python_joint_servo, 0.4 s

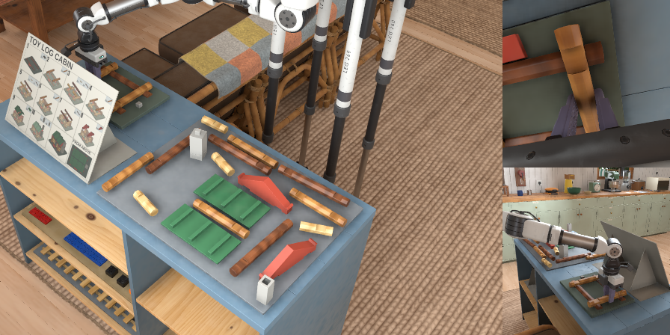R joints 77 90 -106 54 -79 78 -27, 661 -515 32, 0 2 -100, 5 -100 -2, 25. Torso joints 650. Base. Camera 1653 1036 1360, -55 -46 -70, -67 74 5
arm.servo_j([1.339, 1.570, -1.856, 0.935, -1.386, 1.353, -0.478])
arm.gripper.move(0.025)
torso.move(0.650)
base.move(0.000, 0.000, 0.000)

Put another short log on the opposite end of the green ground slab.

arm.servo_j([1.343, 1.567, -1.853, 0.934, -1.382, 1.351, -0.483])
arm.gripper.move(0.036)
